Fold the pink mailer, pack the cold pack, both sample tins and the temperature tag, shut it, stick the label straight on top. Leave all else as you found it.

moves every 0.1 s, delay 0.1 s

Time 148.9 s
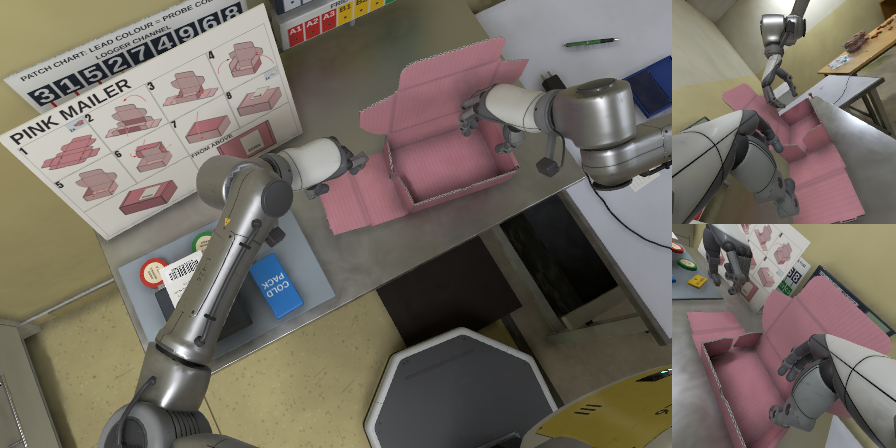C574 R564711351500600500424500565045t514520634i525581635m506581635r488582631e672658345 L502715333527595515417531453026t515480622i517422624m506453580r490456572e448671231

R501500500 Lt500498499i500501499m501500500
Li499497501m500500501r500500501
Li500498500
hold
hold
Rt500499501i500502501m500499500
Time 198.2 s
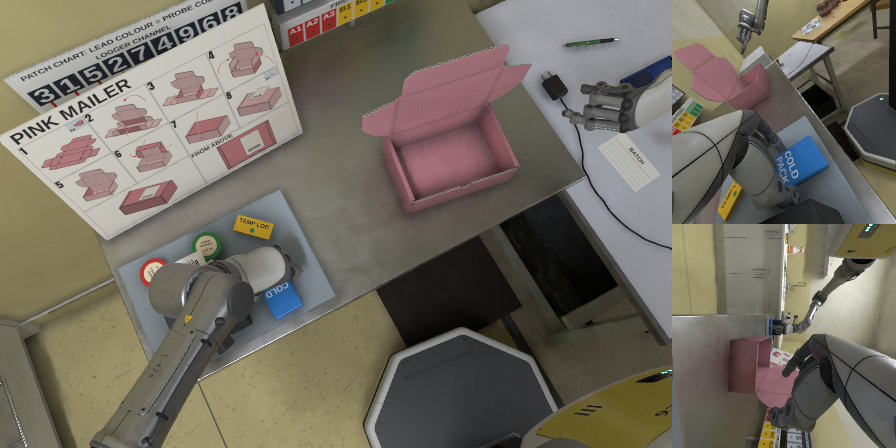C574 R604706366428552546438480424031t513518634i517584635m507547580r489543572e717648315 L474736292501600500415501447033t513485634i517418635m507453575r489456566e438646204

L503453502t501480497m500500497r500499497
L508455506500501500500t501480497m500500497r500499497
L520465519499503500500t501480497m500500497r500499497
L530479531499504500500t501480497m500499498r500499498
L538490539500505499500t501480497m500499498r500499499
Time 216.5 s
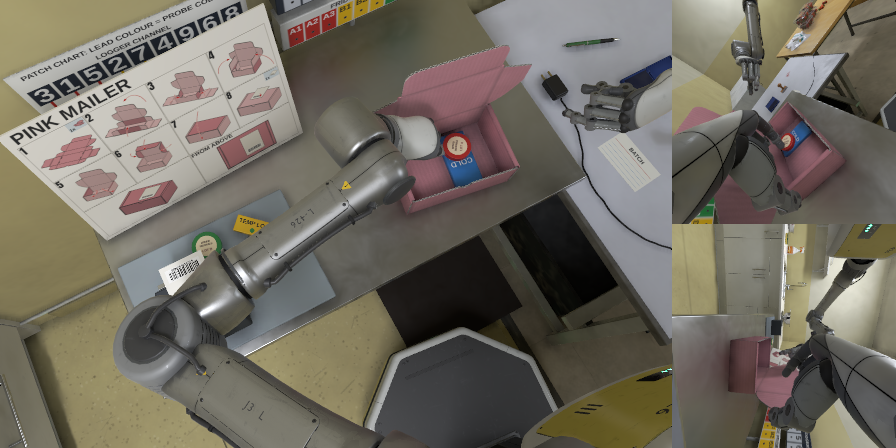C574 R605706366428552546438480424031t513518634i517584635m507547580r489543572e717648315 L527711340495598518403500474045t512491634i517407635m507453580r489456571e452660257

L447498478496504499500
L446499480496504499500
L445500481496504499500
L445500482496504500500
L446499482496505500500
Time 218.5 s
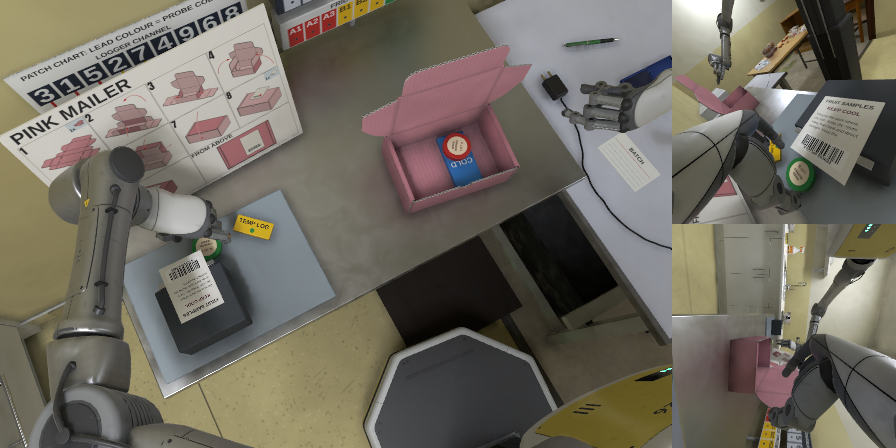C574 R604706366428552546438480424031t513518634i517584635m507547580r489543572e717648315 L442727310502600500400502497045t512491634i517407635m507453580r489456571e440650235

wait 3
L501499499
hold
L501499499
hold
L501501499
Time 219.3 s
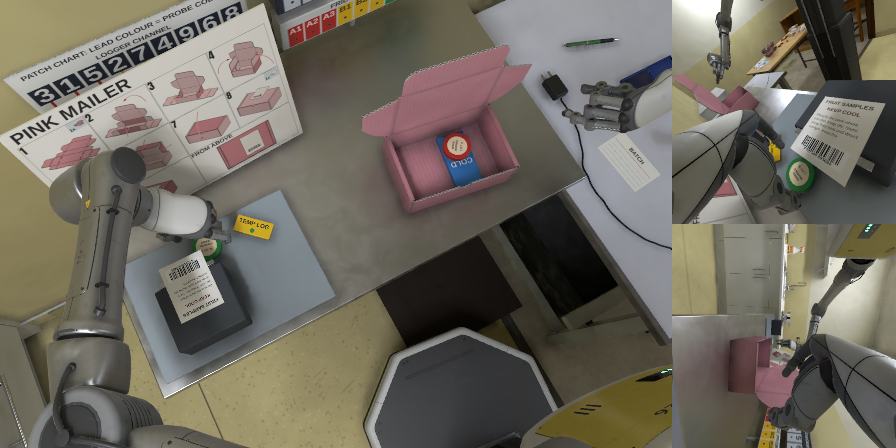C574 R604706366428552546438480424031t513518634i517584635m507547580r489543572e717648315 L442727310501600500400501497045t512491634i517407635m507453580r489456571e440649235

L500509498
L500517497
L500518498
L501514499
L501512499
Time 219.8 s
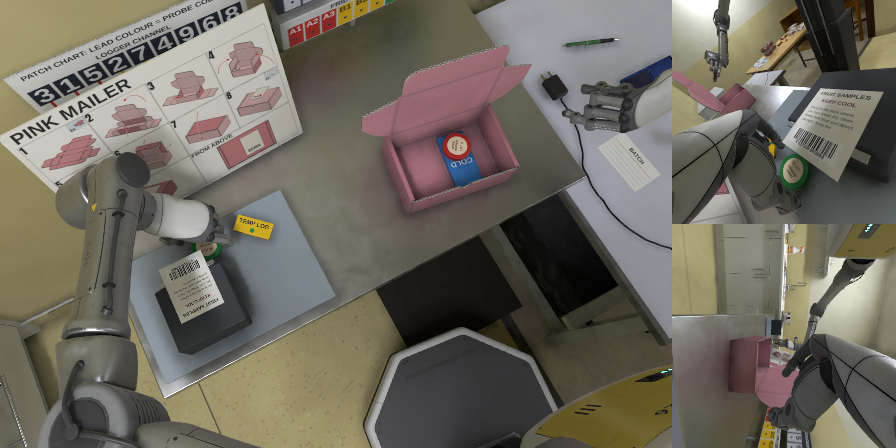C574 R604706366428552546438480424031t513518634i517584635m507547580r489543572e717648315 L442733310501600500400501497045t512491634i517407635m507453580r489456571e441653236

L501510498e503505506
L501506498e502502505
Le501500505
Lt500499500
hold
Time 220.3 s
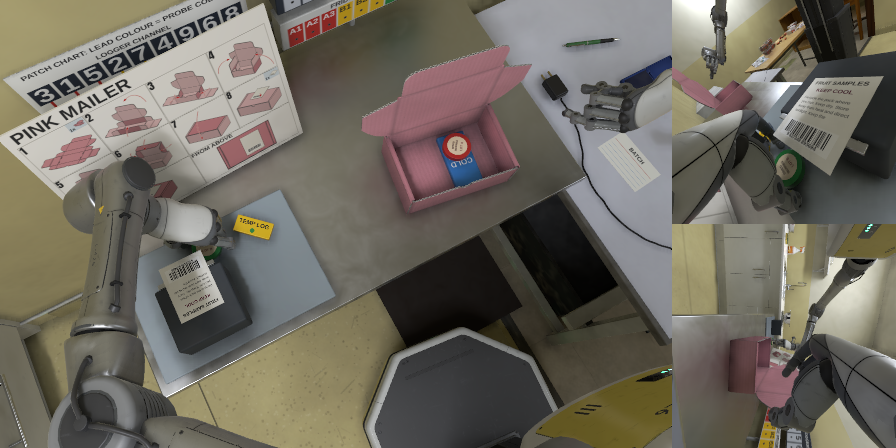C574 R604706366428552546438480424031t513518634i517584635m507547580r489543572e717648315 L442737310501600500400501497045t512492634i517407635m507453580r489456571e442654237

Li499502500
Lt501496500i500505500
Li500505500
Li500505500
Lt501497500i500505500
Lt501497500i500505500
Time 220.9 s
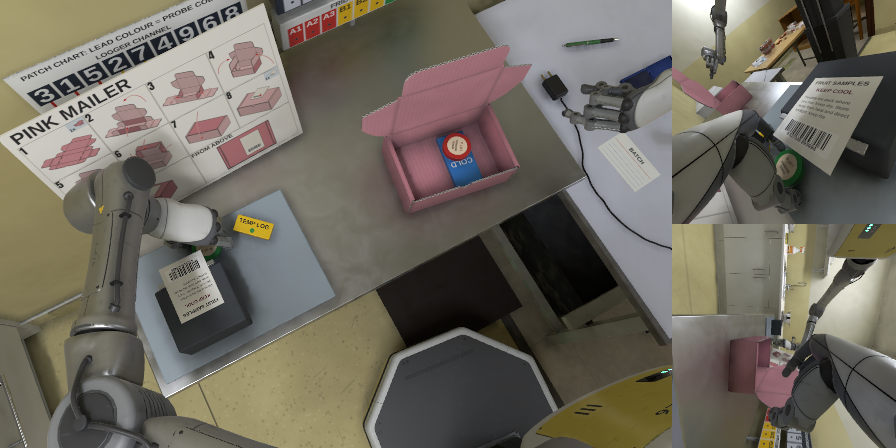C574 R604706366428552546438480424031t513518634i517584635m507547580r489543572e717648315 L442737310501600500400501497040t512490634i516413635m507453580r489456571e442654237

Li500505500
Lt501497500i500505500
Lt501497500i500505500
Lt501496500i500505500
Li500502500
Lt500497500i500504499
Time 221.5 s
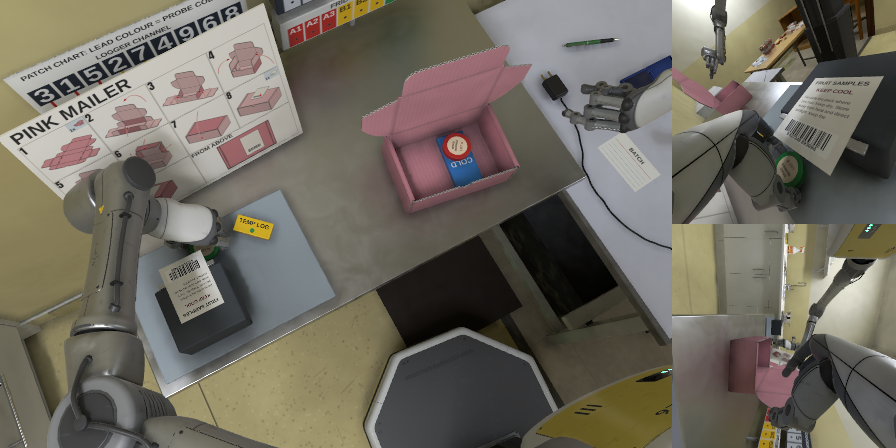C574 R604706366428552546438480424031t513518634i517584635m507547580r489543572e717648315 L442737310501600500400501497034t512487634i516421636m507453580r489456571e442654237

Lt500489499i501512497m500500498r500500498
Lt501481498i502519496m500500496r500500497
Lt501479498i502519496r500500497
L500496499t501478497i502519496m500500497r500500497
L501490500t501478497m500500497r500500497
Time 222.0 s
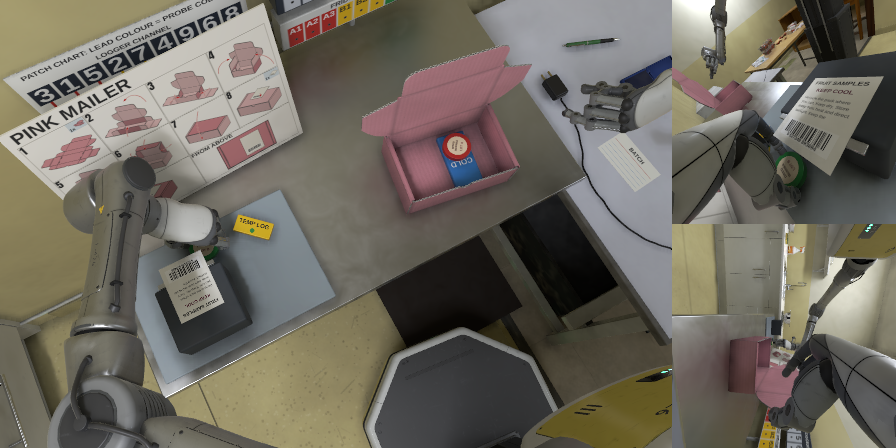C574 R604706366428552546438480424031t513518634i517584635m507547580r489543572e717648315 L442737310501600500400501497032t513486634i516423635m507453576r489456568e442654237

L505475504t501478497i502520495m500500497r500499497
L509461509t501479497i503520495m500500497r500499497
L512454511t501479497m500500497r500499497
L516455512t501479497m500500497r500499497
L528463513500498500500t501479497m500500497r500499497e496483504
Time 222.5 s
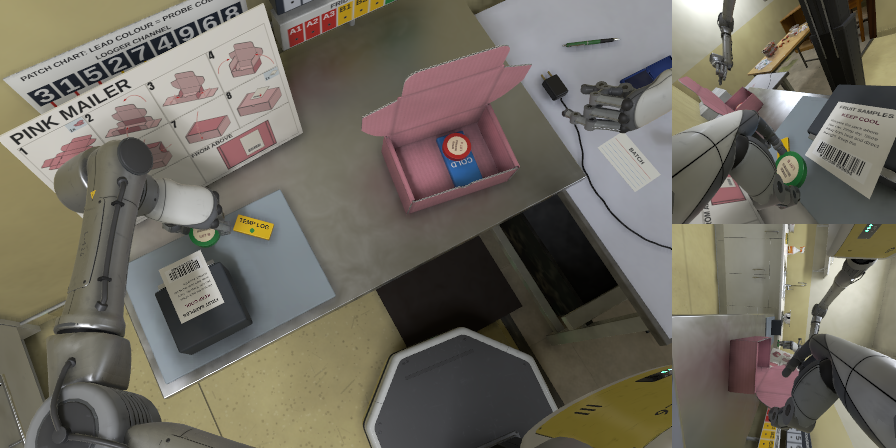C574 R604706366428552546438480424031t513518634i517584635m507547580r489543572e717648315 L446721313501600500400501497031t513486634i517423635m507453571r489455563e440648236

L541474514500496499500t501479497m500499498r500499498
L551486512500495499500t501479497m500499498r500499499
L556494511500494499500t501479497m500498499
L559499511500493500500t501479497
L559500511500493500500t501479497
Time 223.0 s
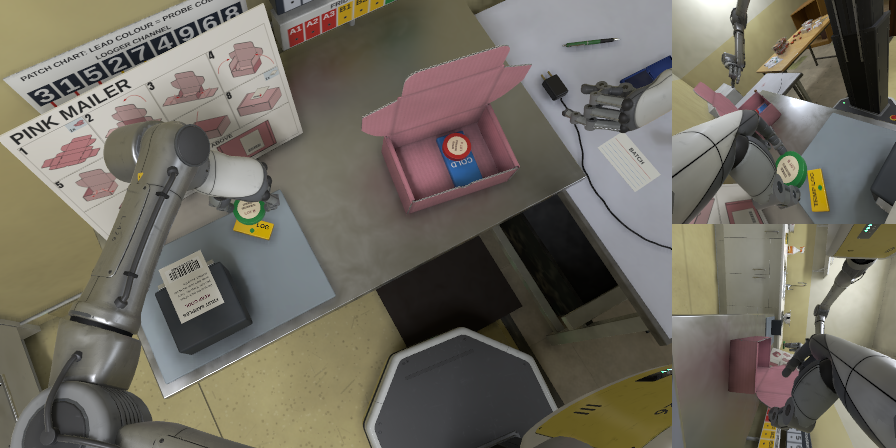C574 R604706366428552546438480424031t513518634i517584635m507547580r489543572e717648315 L469712321500600500401500489032t513486634i517423635m507451568r489453560e439644236

L559499511500493499500t501479497e505506514
L559499512501493499500t501479497
L558499512501494499500t501479497
L558499512501494499500t501479497
L558500512501494500500t501479497
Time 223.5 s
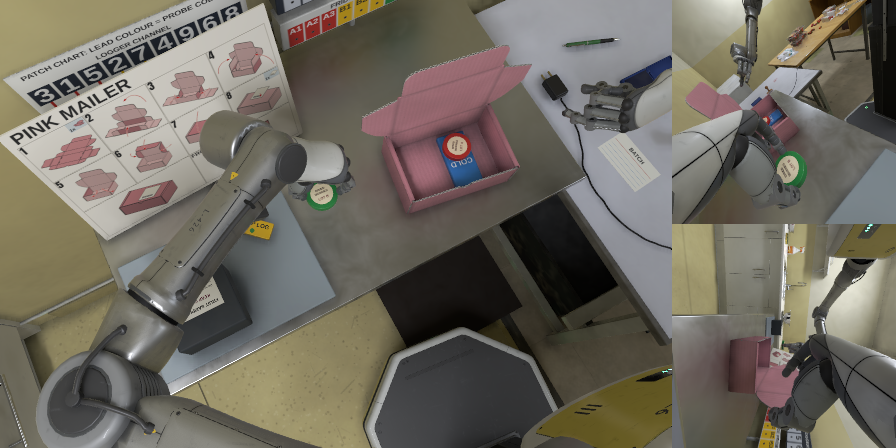C574 R604706366428552546438480424031t513518634i517584635m507547580r489543572e717648315 L499711327500600499403500477033t513486634i517423635m507451568r489453560e442647243

L558502513501495500500t501479497
L557503515501497500500t501478497i502520495
L557504517501498499500t501478497
L557505517501498499500t501478497
L556505517501498500500t501478496
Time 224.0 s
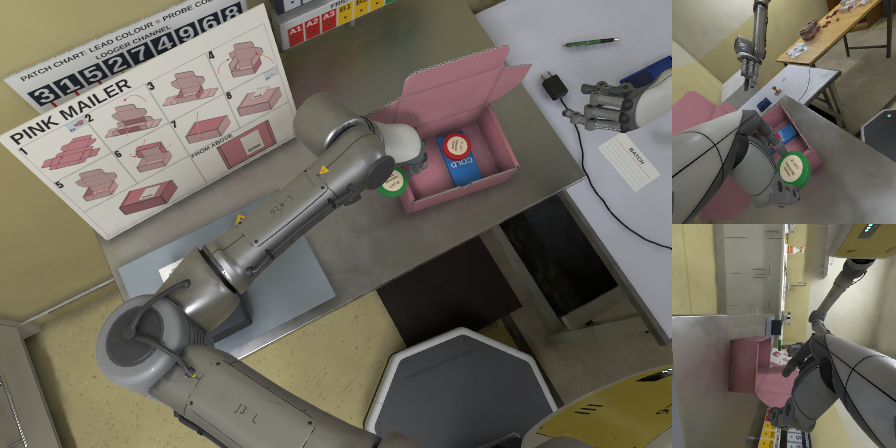C574 R605706366428552546438480424031t513518634i517584635m507547580r489543572e717648315 L528713335500600499404500471031t513485634i517424635m507451568r489453560e451656258

L556505516501498500500t501478496
L556505516501498500500t501478496
L556505517501498500500t501479496i502521494
L552505516501498500500t501479496
L534503509t501479496
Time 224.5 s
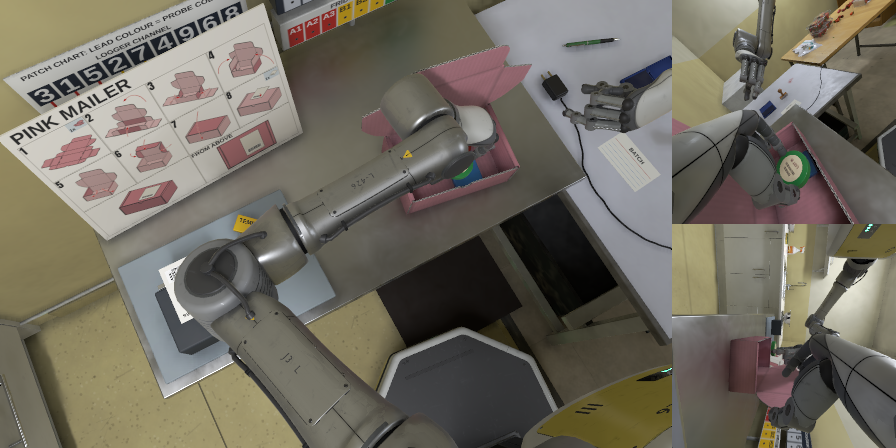C574 R605706366428552546438480424031t513518634i517584635m507547580r489543572e717648315 L557716345500600499405500468031t513485634i516423635m507451568r489453560e468664276

L513501502t501478497i503521495
Lt501478497
Lt501478497
Lt501478496
Lt501478496
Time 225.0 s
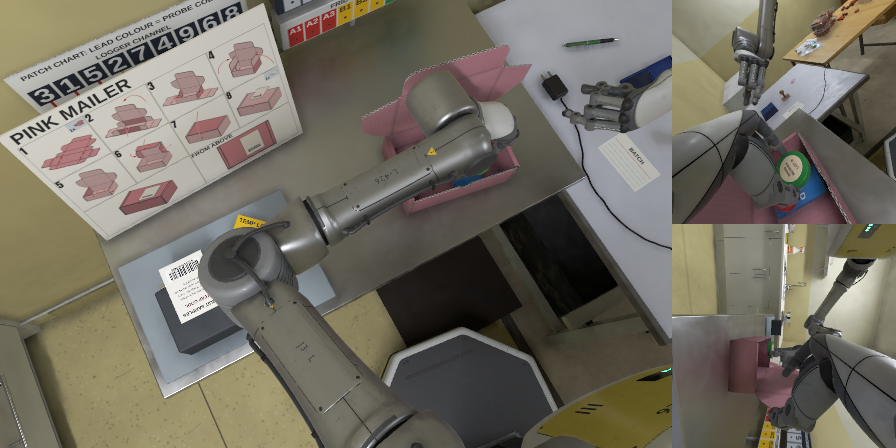C574 R604706366428552546438480424031t513518634i517584635m507547580r489543572e717648315 L563716346500600500406500467031t513485634i516424635m507451568r489453560e474667281

L501502500t501478496
L499515501t501478496
L498529502t501478496
L498537501t500479496e508514496
L499537499t500479496
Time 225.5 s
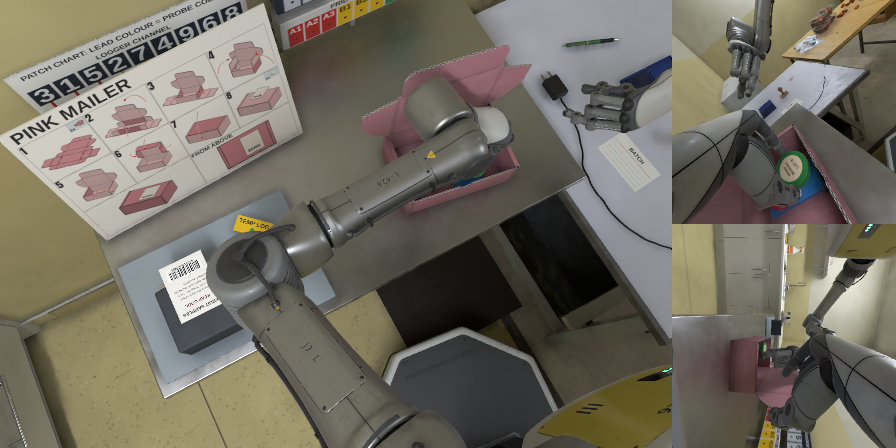C574 R605706366428552546438480424031t513518634i517584635m507547580r489543572e717648315 L563724347500600499406500467031t513485634i516423636m507451568r489453560e475669280

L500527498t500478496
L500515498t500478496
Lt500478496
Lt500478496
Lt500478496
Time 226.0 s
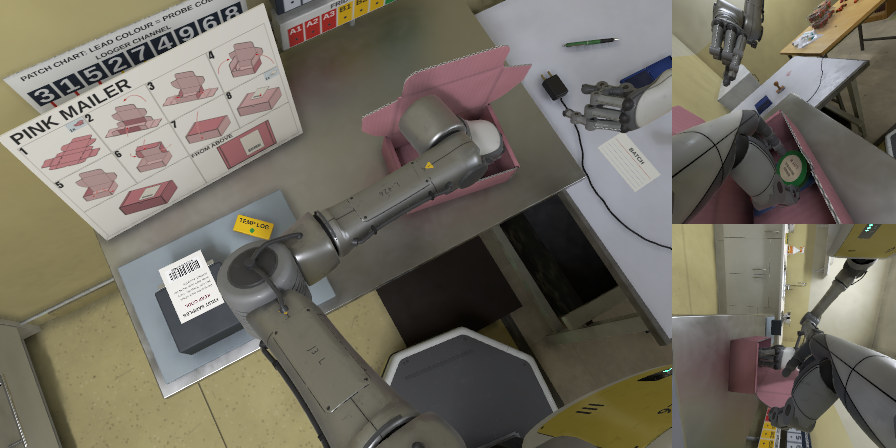C574 R605706366428552546438480424031t513518634i517584635m507547580r489543572e717648315 L563734347500600500406500467031t513485634i516424636m507451568r489453560e478674278

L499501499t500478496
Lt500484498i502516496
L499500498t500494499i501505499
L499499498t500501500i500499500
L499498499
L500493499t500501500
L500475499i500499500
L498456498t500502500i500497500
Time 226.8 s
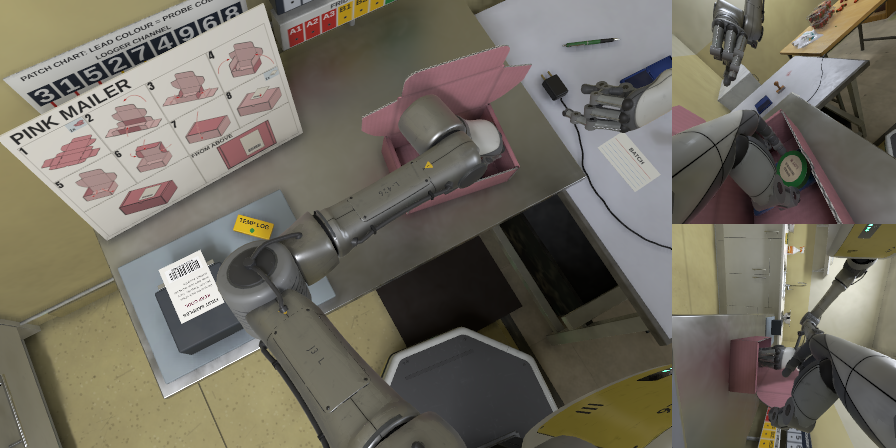C574 R605706366428552546438480424031t513518634i517584635m507547580r489543572e717648315 L562734347500600500406500467034t512487634i516422636m507451568r489453560e478674279

L491449496t499505500i500492500m500501503r500501503
L481453494t499506500i500488500m500502507r500501506
L466469490t499504500i500491500m500502508r500501506
L454483487t500501500m500501508r500501506
L447493485t500498500r500502505
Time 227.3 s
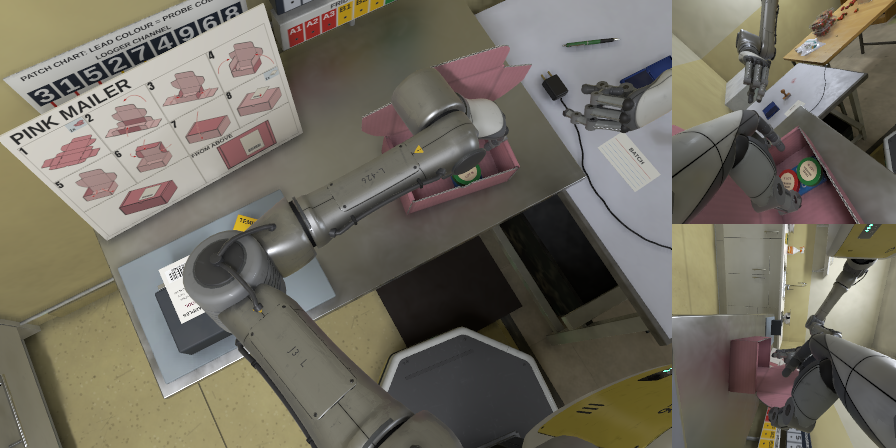C574 R605706366428552546438480424031t513518634i517584635m507547580r489543572e717648315 L555713346500600500406500467044t512492634i516410636m507453574r489455566e468663278

L446495484t500497500
L446496485t500497500m500500501r500501502
L450496486m500500501
L467497491
L487499495
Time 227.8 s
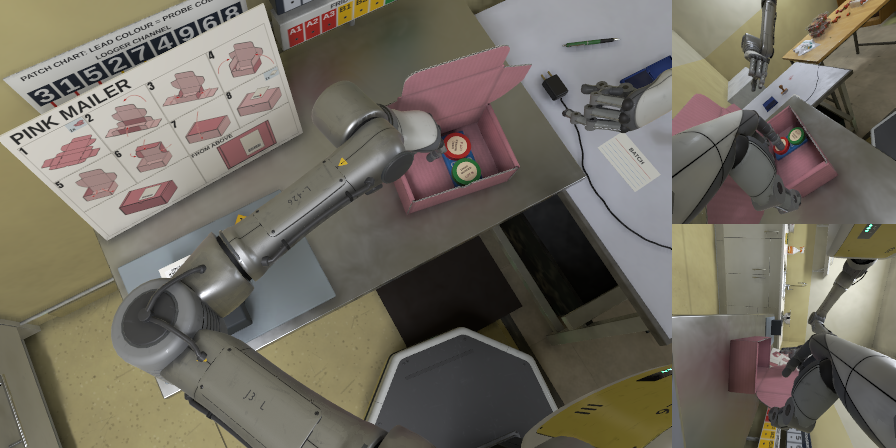C574 R605706366428552546438480424031t513518634i517584635m507547580r489543572e717648315 L529710339500600500406500467042t512490634i516409636m507453580r489457571e453656262

hold
hold
hold
Lt500502501i500497501
Lt499508501i500490501
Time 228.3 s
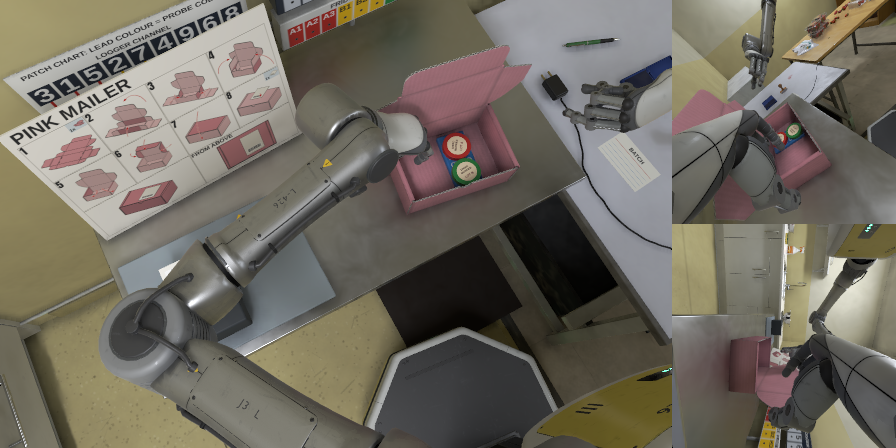C574 R605706366428552546438480424031t513518634i517584635m507547580r489543572e717648315 L526710338500600500406500467042t512489634i516409636m507453580r489457571e451655260

Lt497515500i500486500
Lt497517498i500485498
Li500489498
Lt499506499
hold
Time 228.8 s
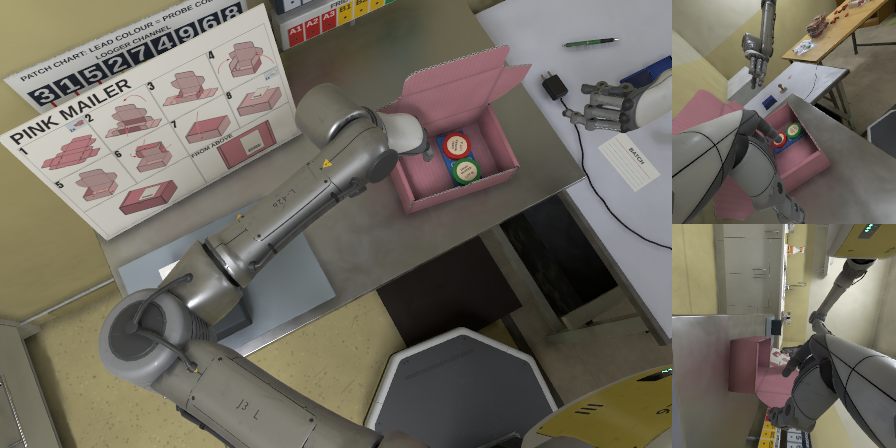C574 R605706366428552546438480424031t513518634i517584635m507547580r489543572e717648315 L526710338500600500406500467069t509507633i516390635m507453580r489457571e451655260

Lt500501500
hold
L498499498500498500500t500496501i500505501
L489499495500492500500t501493501i500509501
L480499492501485500500t501490501i500511501
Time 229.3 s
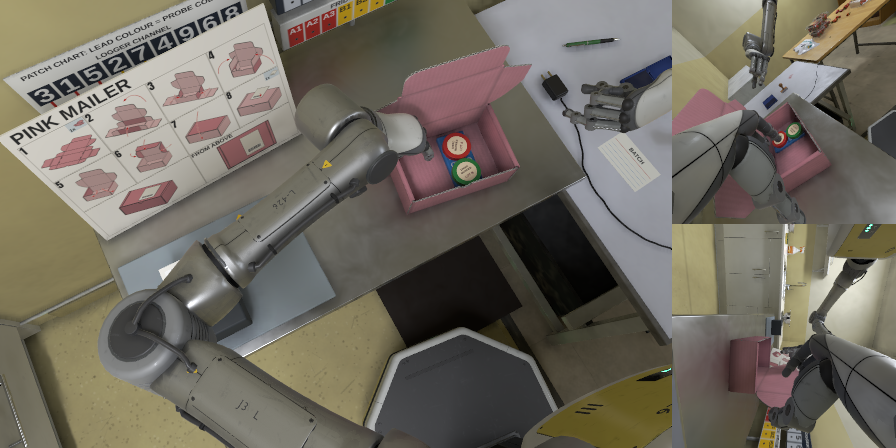C574 R605706366428552546438480424031t513518634i517584635m507547580r489543572e717648315 L525710338500600499406500465069t509508633i516392635m507453580r489457571e451655260

L474499489501480499500t502489500i500510500
L471500488500479499500t501490500i500510498
L464501487500480500500t502491497i500510495
L457502487501480500500t502491494i500510492
L450503485501480500500t502490490i500509490
